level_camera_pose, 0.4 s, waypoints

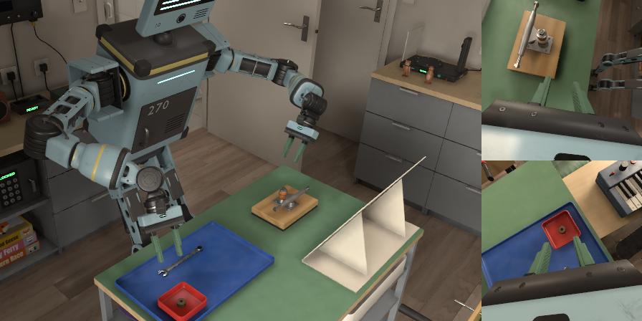R -148 924 1059, 28 83 -48, -86 -1 -51, 44. L 222 930 1620, -38 82 -43, -75 0 66, 40. Base. Camera 1862, 2 51 86, 100 -4 0
R463731515528583452414499449044 L555733655462582457425500566040 B500500500

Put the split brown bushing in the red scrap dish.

done
